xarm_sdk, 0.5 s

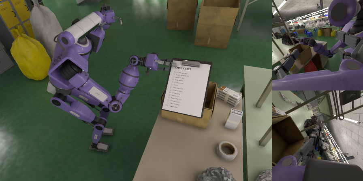R 715 -98 377, 97 -24 6, -18 -54 82, 3. L 274 210 489, 41 -91 -7, -91 -41 4, 128. Camera 673 -983 1017, -16 70 -69, 99 15 -7
right.set_servo_cartesian([715.2, -98.5, 377.1, 85.8, -34.6, 78.5])
right.set_gripper_position(23)
left.set_servo_cartesian([273.7, 210.0, 489.4, 153.4, -85.5, -39.1])
left.set_gripper_position(850)

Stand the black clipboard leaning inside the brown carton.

right.set_servo_cartesian([758.3, -2.2, 429.9, 87.9, -44.7, 77.0])
right.set_gripper_position(3)
left.set_servo_cartesian([273.2, 210.1, 489.6, 153.3, -85.5, -39.0])
